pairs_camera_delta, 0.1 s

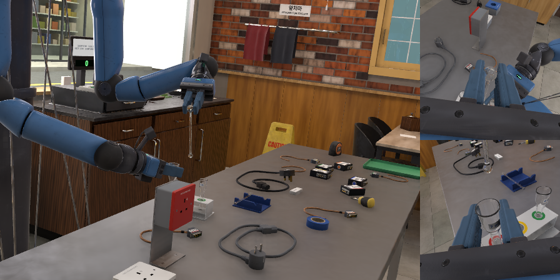R -101 87 1444, 71 21 67, 63 22 -74, 29. L -54 -89 1408, -19 61 -77, -98 -8 18, 19. Base. Camera 1289, 10 -98 -20

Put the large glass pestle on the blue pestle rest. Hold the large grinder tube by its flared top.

R: position x=+0 y=+1 z=+0 rotation rx=+0.0 ry=+0.0 rz=+0.1 grip=-3 | L: position x=+22 y=+20 z=+6 rotation rx=+8.2 ry=+2.0 rz=-3.0 grip=-3 | base forward=+0 left=+0 turn_left=+0.0
